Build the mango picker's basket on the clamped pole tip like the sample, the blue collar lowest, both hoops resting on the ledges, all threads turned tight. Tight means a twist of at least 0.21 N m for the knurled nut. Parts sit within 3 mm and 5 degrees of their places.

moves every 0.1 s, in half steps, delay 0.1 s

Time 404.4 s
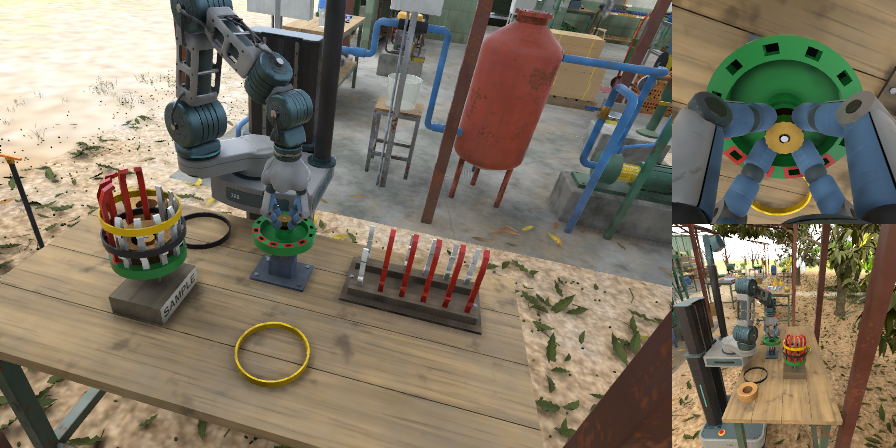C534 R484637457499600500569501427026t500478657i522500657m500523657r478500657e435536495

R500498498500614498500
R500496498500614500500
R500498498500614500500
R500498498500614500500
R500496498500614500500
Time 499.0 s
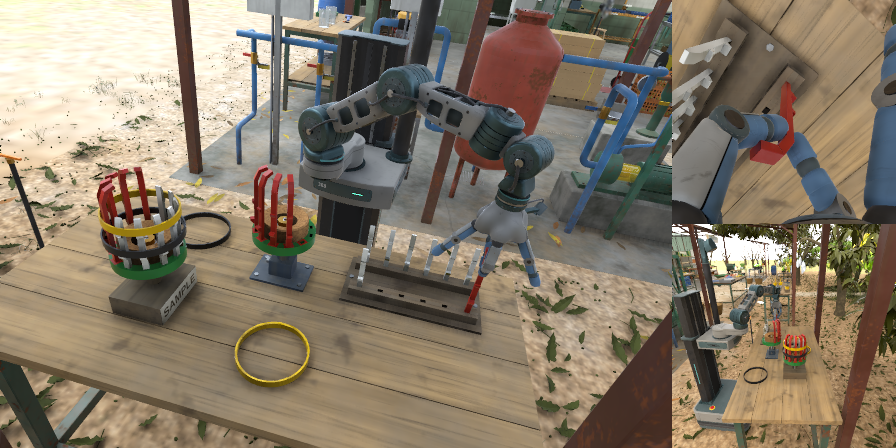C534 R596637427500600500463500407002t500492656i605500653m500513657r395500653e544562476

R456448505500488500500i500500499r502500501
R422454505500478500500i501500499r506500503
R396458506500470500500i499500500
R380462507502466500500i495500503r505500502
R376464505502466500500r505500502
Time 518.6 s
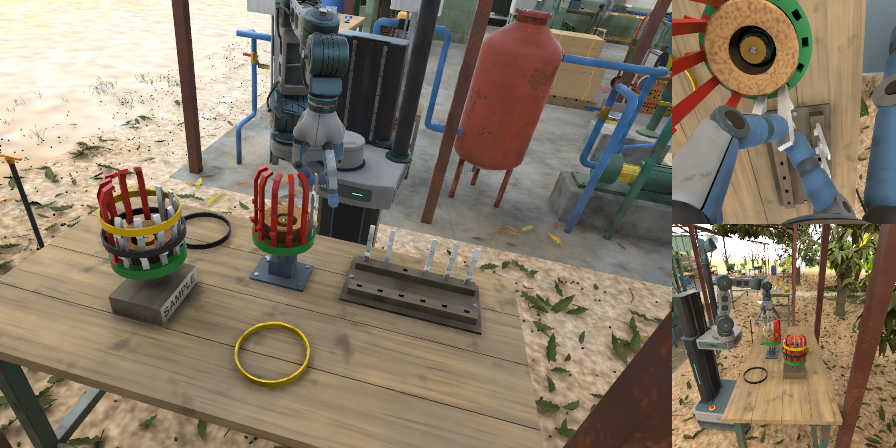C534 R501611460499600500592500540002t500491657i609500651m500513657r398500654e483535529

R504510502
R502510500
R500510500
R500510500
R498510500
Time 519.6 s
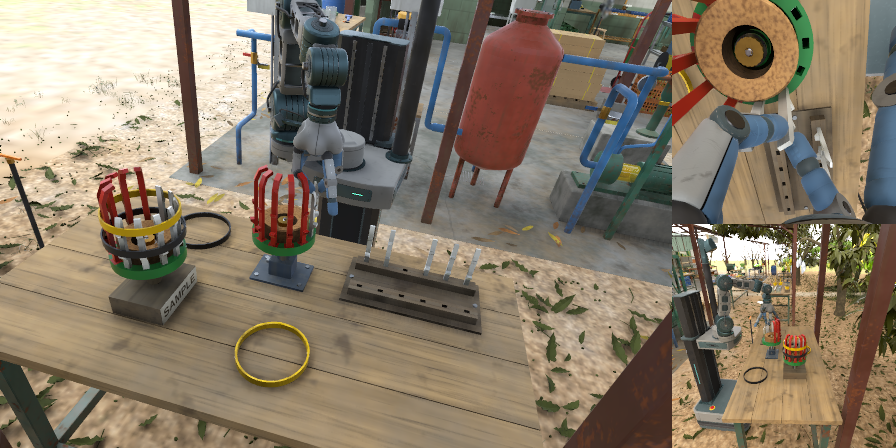C534 R501617461500600500592500540002t500491657i609500651m500513657r398500654e483536528

R498504500
hold
R500500500
hold
Rt500509495m500484491
Rt500503498m500494497
R500498500500502500500t500499500m500501500
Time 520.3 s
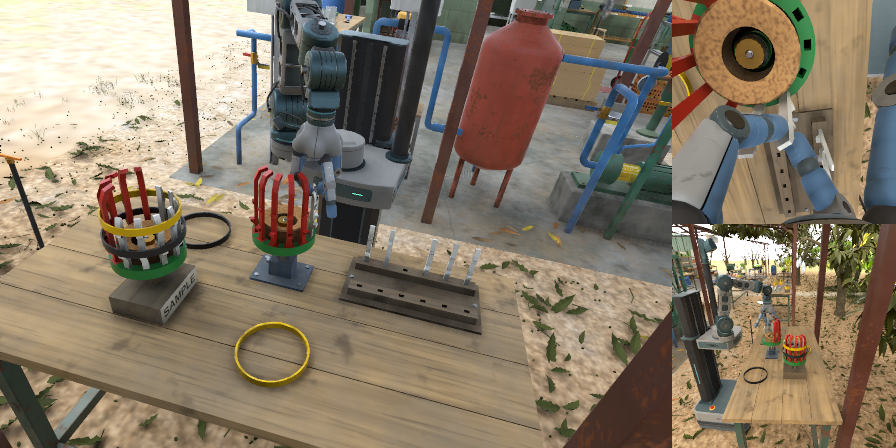C534 R500618460500600500592500540003t500491657i609500651m500513657r398500654e483536528

Rt500497500m500503500
R500498500500504500500t500496500m500505500
Rt500485500i507500495m500513500r489500493
R500496500500504500500t500488500i511500492m500509500r487500492
R500476500t500492500m500505500r487500491
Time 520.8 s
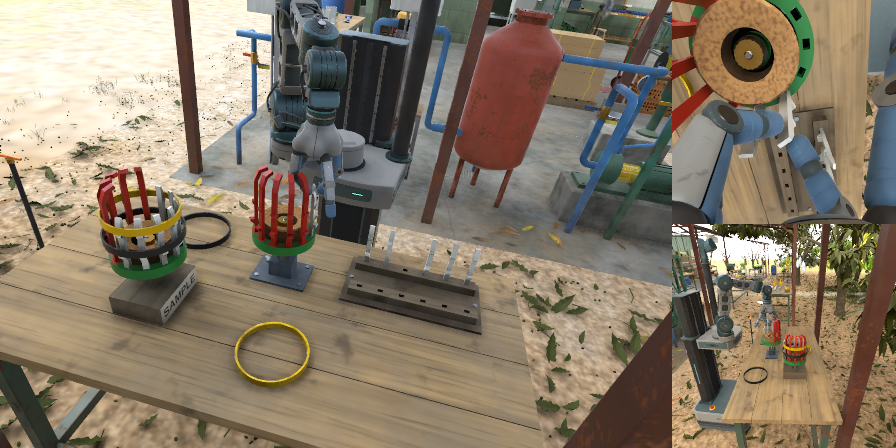C534 R500618460500600500593500537017t500484657i610500650m500519657r396500653e483536528

R502456502500502500500i509500492r489500492
R516448507500516500500r490500492
R537450512500534500500r494500495
R569464516500560500500i502500498r495500496
R595482518500580500500
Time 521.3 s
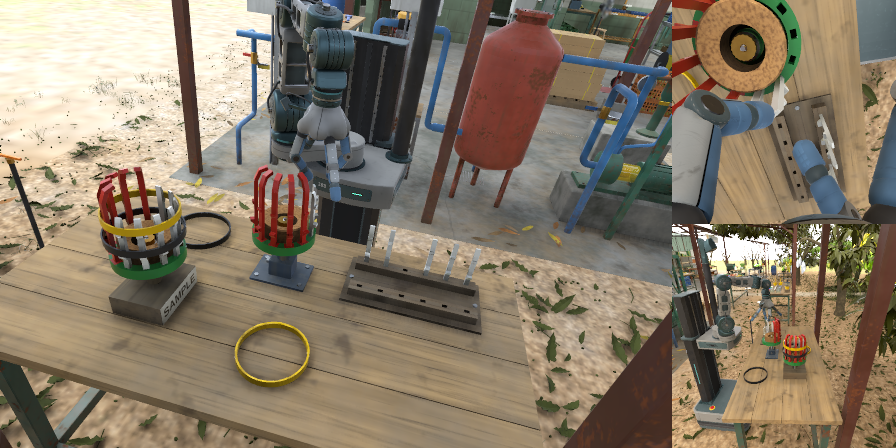C534 R504607462500600500597500524030t500476657i622500640m500524657r379500641e483535530

R611508508502586500500i501500499
R614530493502584498500
R609548482500576498500
R605558476500568498500e555516439
R603564476500564498500e562524438
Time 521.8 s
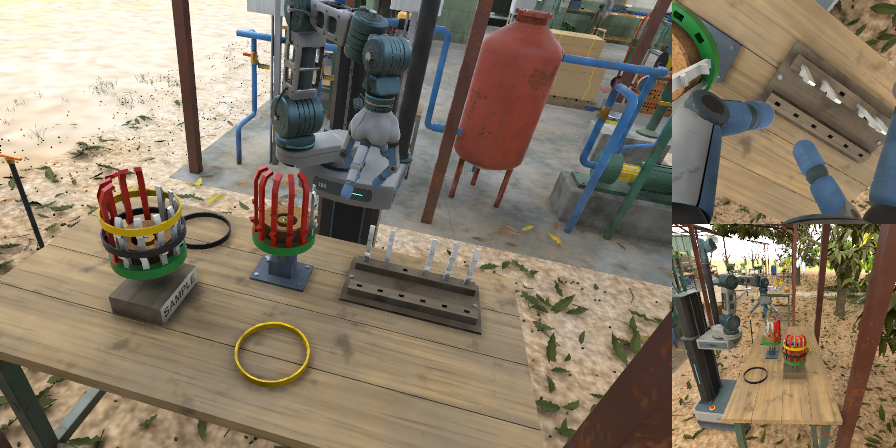C534 R532610463499600500588501452030t500476657i624500639m500525657r376500638e491535521

R603568478500566498500
R605568482500568498500
R605566488498570498500
R598562492498568498500
R590556495498564498500
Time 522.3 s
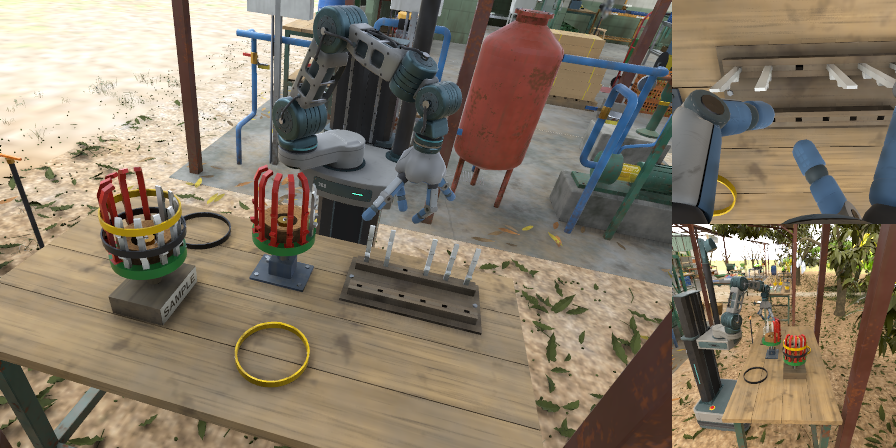C534 R560628458499600500543501410030t500476657i624500639m500525657r376500638e510542505

R572546494500550498500
R550532495500534498500
R524518497498518498500
R508506498
R500500500500500498500
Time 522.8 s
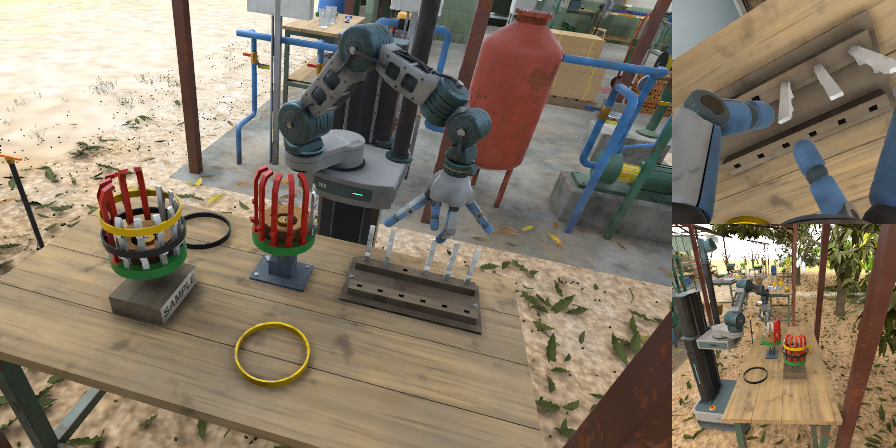C534 R576638457499600500504500400030t500476657i624500639m500525657r376500638e523548498

hold
R498500500
R498504500t500504500m500495500
R498518500
R498532500t500504500m500495500
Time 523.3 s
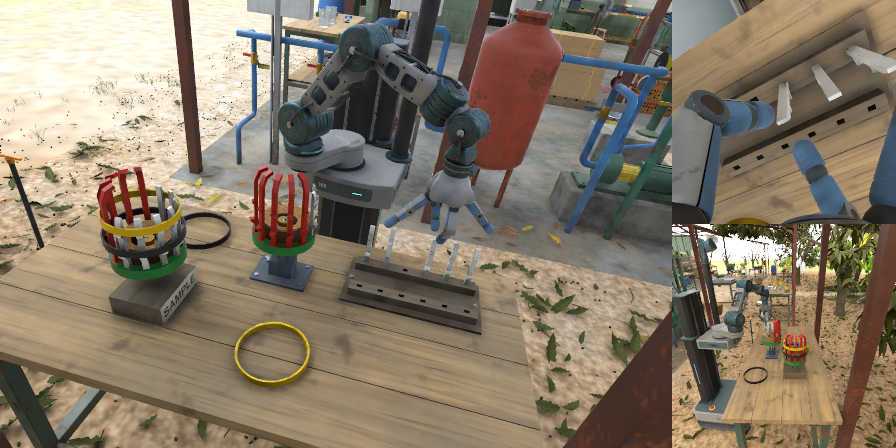C534 R576638457500600500504500400028t500476657i624500639m500524657r376500638e522548498

R498538500t500504500m500495500
R500534500t500504500m500495500
R500520500t500504500m500495500
R500508500t500504500m500495500
Rt500504500m500495500
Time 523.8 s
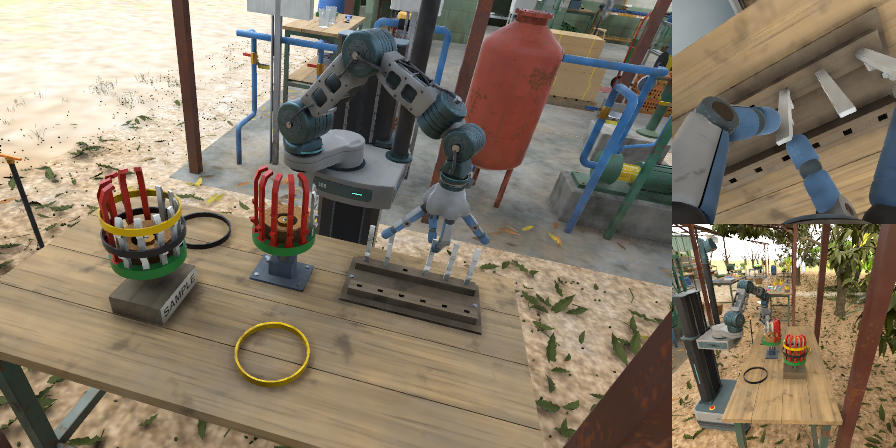C534 R576646457500600500504500400013t500483657i624500639m500516658r376500638e524550496

Rt500504500m500495500
Rt500505500m500495500
Rt500502499m500495498
Rt500507495i498500502m500487492r502500502
Rt500511492i494500505m500480486r506500505
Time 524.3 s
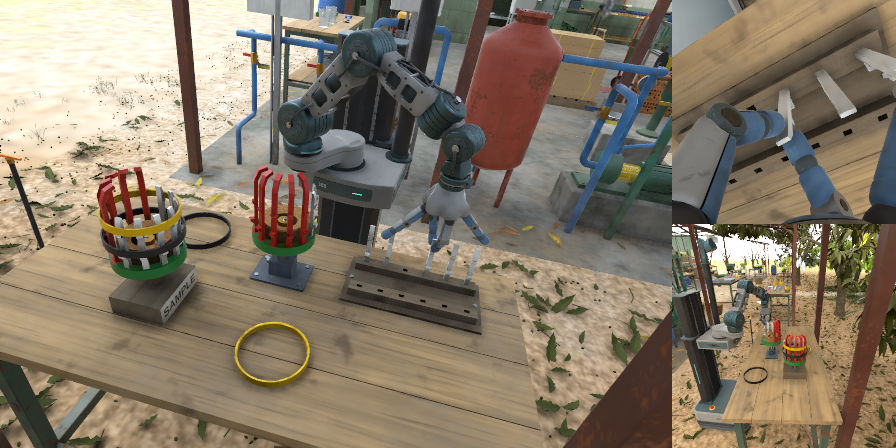C534 R576646457500600500504500400005t500487658i624500639m500511658r376500638e524550496

Rt500513492i493500506m500480486r507500506
Ri493500505m500481488r507500506
Ri493500505r507500505
Rt500512494i493500505r507500505
R500494500i493500505r507500505
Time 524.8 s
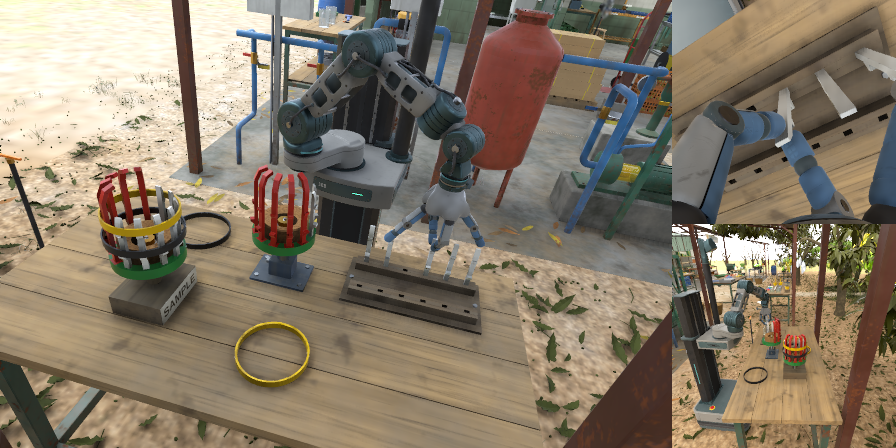C534 R576647457500600500504500400003t500488656i614500646m500510657r386500647e524550496

R500476500i493500505r507500505
R498452500i493500504r507500504
R492424502500494500500i493500504r503500502
R482400503500486500500
R464394506500474500500i495500503r503500501
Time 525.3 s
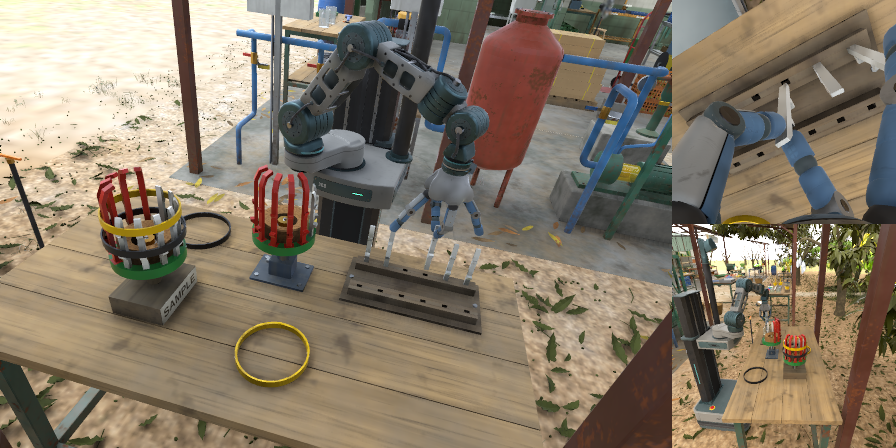C534 R575634457500600500507500400002t500488656i603500653m500510657r395500652e521547498

R447398511500460500500i496500502r501500500
R429404512500450502500r501500501
R417410513500446502500r504500502
R411418513502444502500i499500500r503500501
R405424514502442502500i498500500r499500499
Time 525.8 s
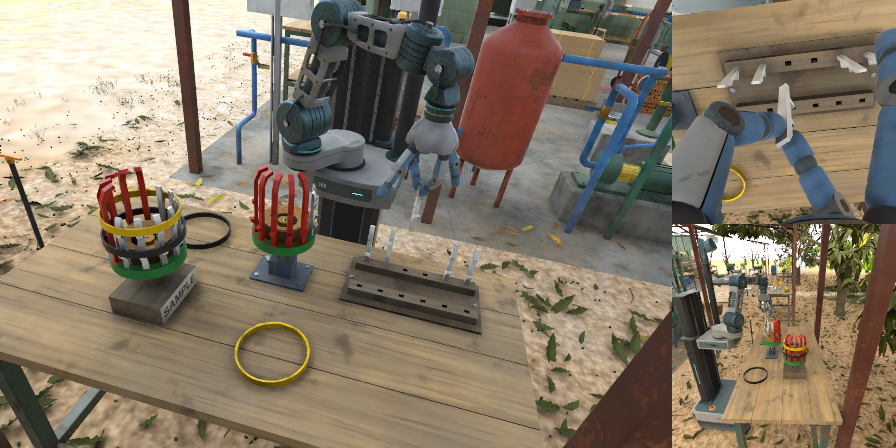C534 R558608460501600499546499411002t500488656i599500655m500510657r398500654e506538508

R401428512500444502500r501500500
R398430510500446502500r504500502
R396434510502446502500
R394438508502446502500
R392442510502444502500
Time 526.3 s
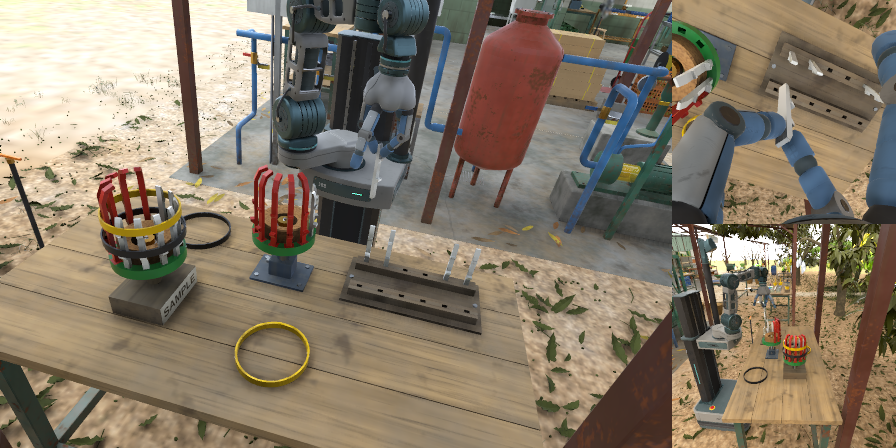C534 R531589463500600499584499446002t500488656i597500656m500510657r401500655e491535520

R390448510500440502500
R385460513500434502500
R385474517500426502500
R403502520500420502500
R425532522500416502500
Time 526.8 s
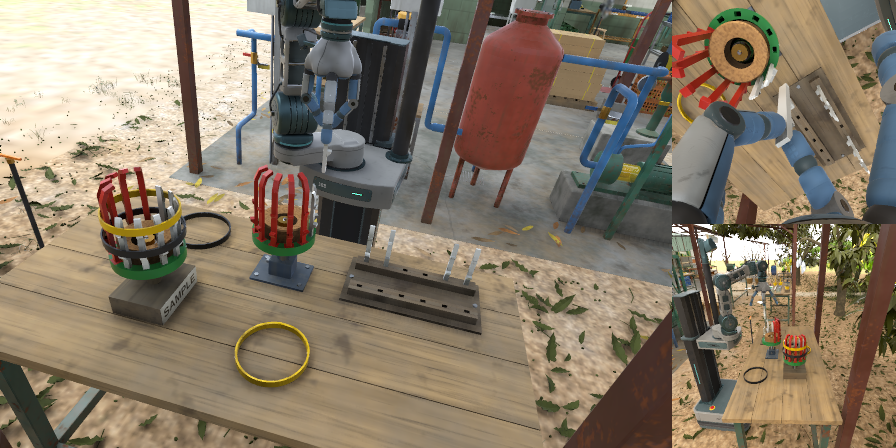C534 R502578466501600500600499504002t500488656i597500656m500510657r402500656e483535532

R453570519500416502500
R477598513500418502500
R498608504500430500500
R512600495500446500500
R516580491498464500500
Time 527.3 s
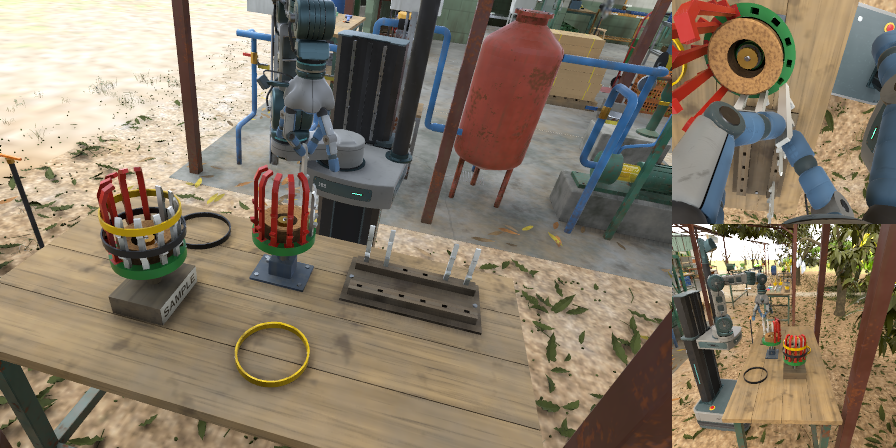C534 R494601470500600501573499568002t500488656i597500655m500510657r402500656e480535540

R514556493498478500500
R506528498498490500500
hold
R500500498500500500500
hold
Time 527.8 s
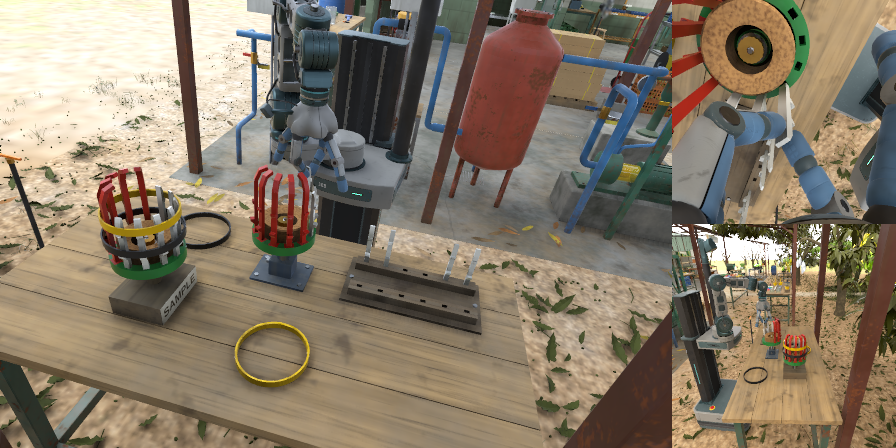C534 R496611468500600500562500579002t500488656i597500655m500510657r402500656e480535538

hold
R502504500
R502508500500502500500
R502510498
R500510498
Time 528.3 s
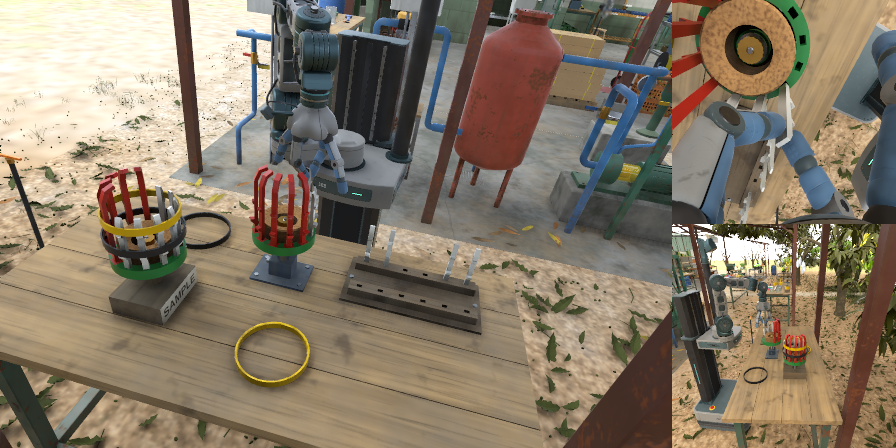C534 R497612468500600500563500578002t500488656i597500655m500510657r402500656e480535537

R500510500
R500510500
R500510500
R500510500
R500510500
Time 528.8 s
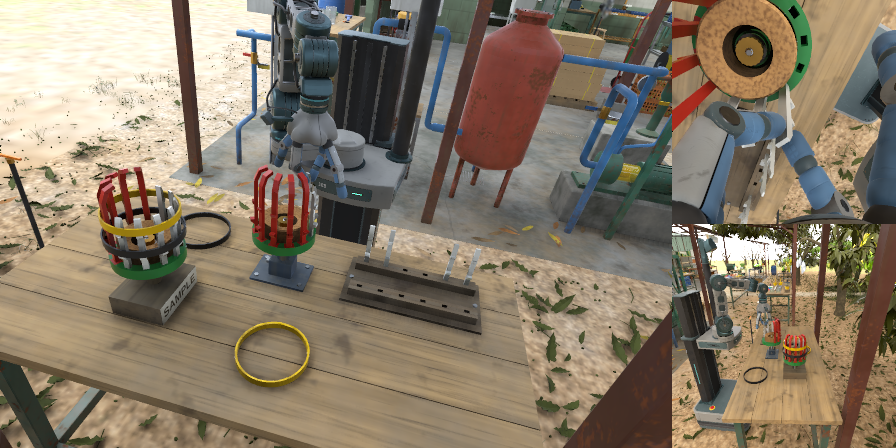C534 R497615468500600500563500578002t500488656i597500655m500510657r402500656e481535537

R500510500
R500512500
R500510500
R500506500
hold
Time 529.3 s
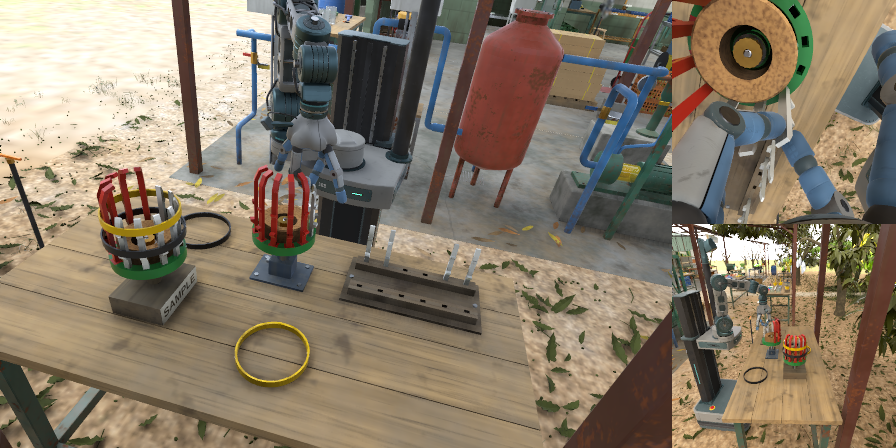C534 R497617468500600500563500578002t500488656i597500655m500510657r402500656e481535536

hold
hold
R500500500500498500500t500507496m500488493
R500498500t500501499m500498499
R500498500500498500500t500498500m500502500
R500498500500496500500t500496500m500504500
